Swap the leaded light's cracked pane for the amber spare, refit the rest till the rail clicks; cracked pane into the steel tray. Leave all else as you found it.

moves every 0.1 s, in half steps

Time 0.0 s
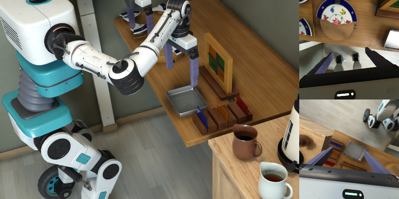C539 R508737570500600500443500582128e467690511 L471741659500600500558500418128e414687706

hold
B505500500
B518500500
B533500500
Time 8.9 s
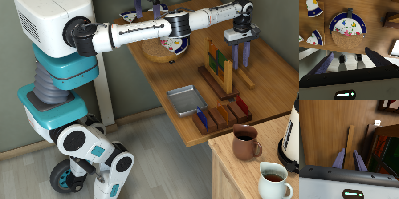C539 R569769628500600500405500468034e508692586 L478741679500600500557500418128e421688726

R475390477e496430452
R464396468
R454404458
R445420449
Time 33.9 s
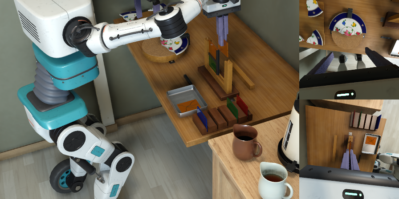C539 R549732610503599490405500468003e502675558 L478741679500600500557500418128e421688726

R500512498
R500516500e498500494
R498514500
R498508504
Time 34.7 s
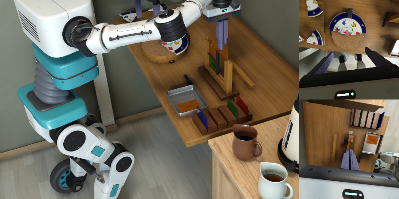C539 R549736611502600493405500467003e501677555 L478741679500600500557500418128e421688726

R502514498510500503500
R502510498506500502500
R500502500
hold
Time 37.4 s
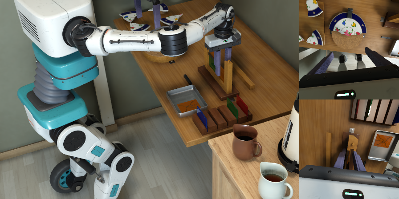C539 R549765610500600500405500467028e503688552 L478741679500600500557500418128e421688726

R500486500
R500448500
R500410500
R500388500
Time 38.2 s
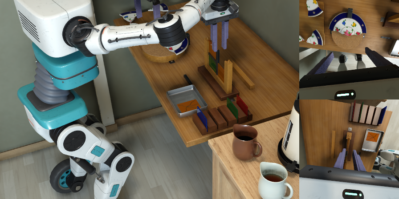C539 R544737612500600500405500467028e501678552 L478741679500600500557500418128e421688726

R416524542
R414550542
R422570538
R432584533e506516508
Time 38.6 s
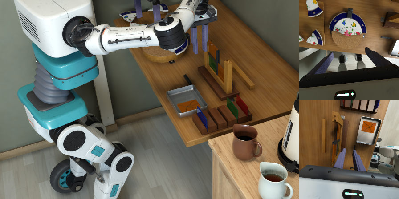C539 R528745620501600500405501467028e501681551 L478741679500600500557500418128e421688726

R443592529e509518512
R457600522e511526515
R471600515
R484584507
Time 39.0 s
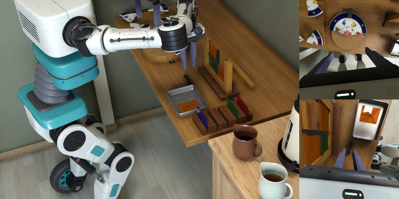C539 R516768627500600499405500467028e503686554 L478742679500600500557500418128e421688726

R494558502
R498528500
hold
hold
hold
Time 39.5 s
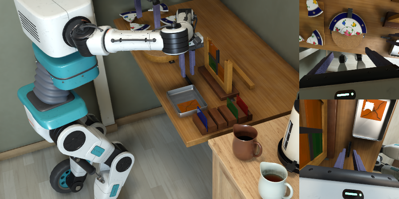C539 R516776627500600500405500467028e504689555 L478741679500600500557500418128e421688726

hold
R500514500
R500528500
R500534500
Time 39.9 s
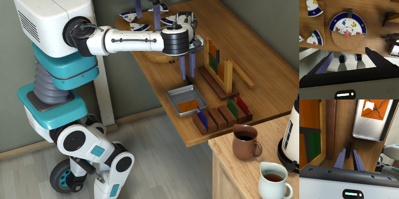C539 R516779627500600500405500467028e504690556 L478741679500600500557500418128e421688726

R500532500500502500500
R500518500
R500506500
R500500500
hold
R500500500500500500472
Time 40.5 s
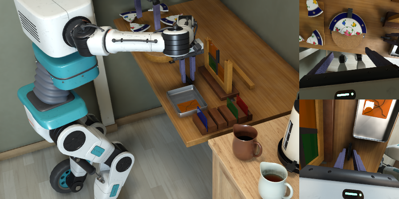C539 R516784627500600500405500468028e505692557 L478741679500600500557500418128e421688726

hold
hold
hold
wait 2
R500498500
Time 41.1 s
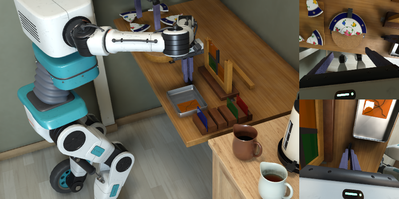C539 R516784627500600500405500468009e505692557 L478741679500600500557500418128e421688726

R500488500
R500472500e498484498
R506442496e494472490
R516414491496500500500e494468490
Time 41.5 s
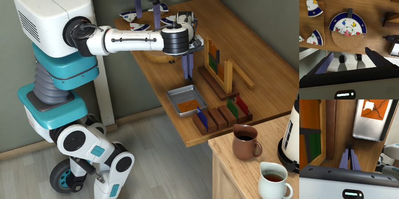C539 R516777627500600500405500468009e504689555 L478742679500600500557500418128e421688726

R529404485494500498500e494468494
R543404480492498498500e492464492
R553410473492498498500
R561414469492500496500
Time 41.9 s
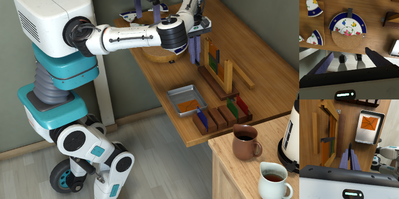C539 R525756622501600495405500467009e502682554 L478742679500600500557500418128e421688726

R568422465492500496500
R574430464492500496500
R576446464
R574462464494500498500e499482514
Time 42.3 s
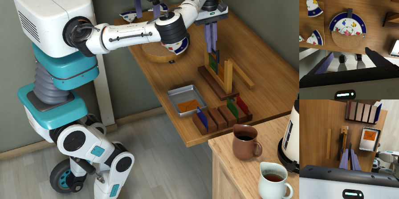C539 R541740614503600491405499468009e502678555 L478741679500600500557500418128e421688726

R555490471e503492514
R533512484498500496500
R516516493
hold
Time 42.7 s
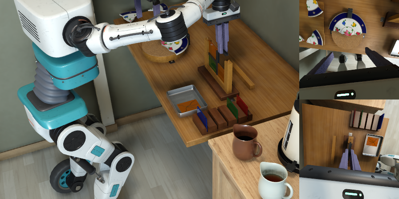C539 R549740610504599489405500468009e502678557 L478741679500600500557500418128e421688726

hold
hold
R500506500
R500514500
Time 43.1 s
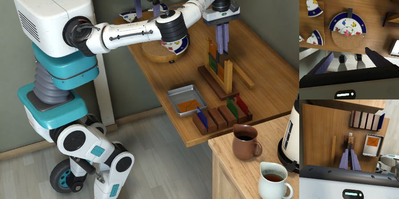C539 R549740610504599489405500468009e502678557 L478741679500600500557500418128e421688726

R500516500
R498514500
R498510504
R498504508502500502500
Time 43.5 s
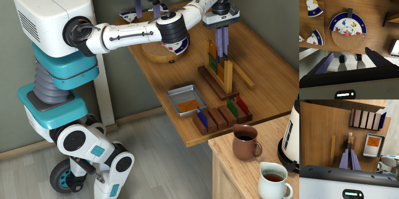C539 R549744610504599489405500468009e502679557 L478741679500600500557500418128e421688726

R498504506508500504500
R498508504516500505500
R498512502516500505500
R500514500512500503500
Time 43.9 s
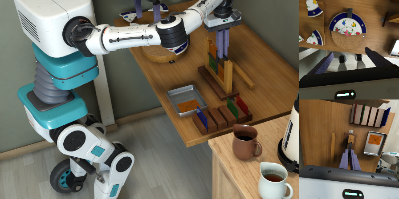C539 R549745610501600496405500468009e502681553 L478741679500600500557500418128e421688726

hold
R500502500
hold
hold
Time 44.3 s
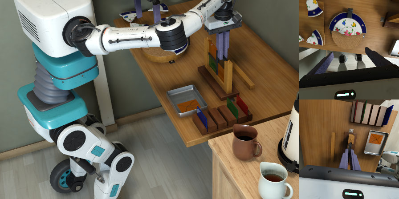C539 R549747610500600500405500468009e502682552 L478741679500600500557500418128e421688726

R500522500
R500546500
R500552500
R500544498e502508500
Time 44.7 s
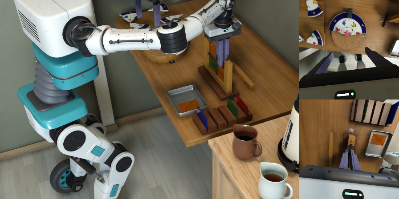C539 R549756610500600500405500468009e502685552 L478741679500600500557500418128e421688726

R500534498
R500524500
R500514500
hold
hold
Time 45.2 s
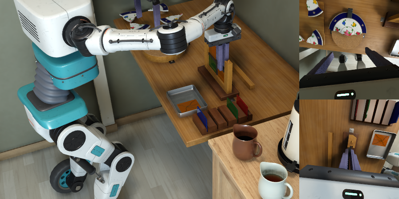C539 R549760610500600500405500468009e502686552 L478741679500600500557500418128e421688726

R500500500
hold
hold
hold
R500500500500500500517
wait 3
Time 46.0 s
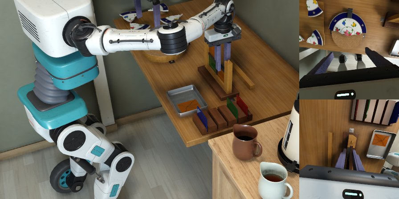C539 R549760610500600500405500468026e502686552 L478741679500600500557500418128e421688726

hold
R500478500
R500450498
R500422500
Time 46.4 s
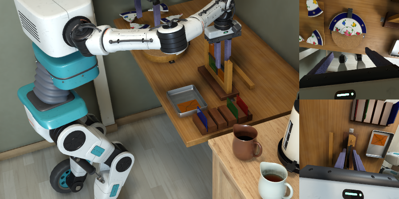C539 R549756610500600500405500468026e502684551 L478741679500600500557500418128e421688726

R500406498
R501414488e494468502
R503434474
R505466446
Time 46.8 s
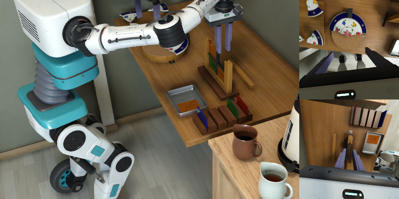C539 R549736607500600500405500468026e500679551 L478741679500600500557500418128e421688726

R506496418
R509522401
R509540399
R507556406
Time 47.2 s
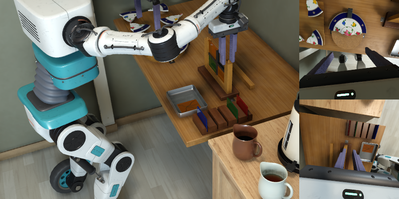C539 R551740587500600500405500468026e495684538 L478741679500600500557500418128e421688726

R508564412
R508572420
R506580428
R503576448
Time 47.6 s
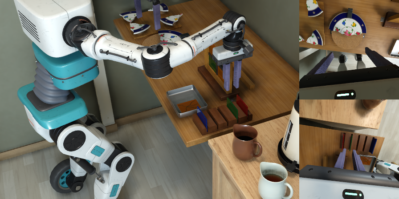C539 R552753571500600500405500468026e489692528 L478741679500600500557500418128e421688726

R501564472
R501538490500498500500
hold
R500500500
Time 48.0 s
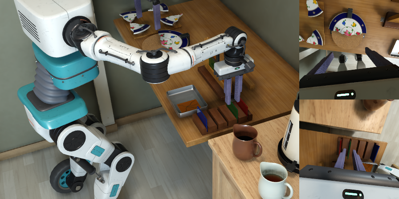C539 R552765565500600500406500467026e488694527 L478741679500600500557500418128e421688726

hold
R500500500
R500514500e500496502
R500530500e500494502
R500538500e504500504
